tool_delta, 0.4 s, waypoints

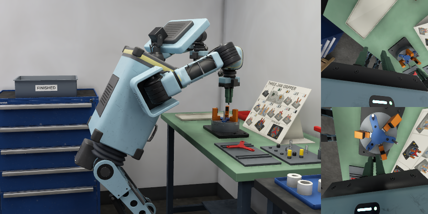R 357 304 2032, 0 100 0, 79 0 61, 9. L 229 180 2367, 0 100 0, 69 0 -73, 38. Base. Camera 487, 0 17 99, 100 -1 0

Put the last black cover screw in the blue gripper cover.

R573520530500500491491 L500500500 B500500500
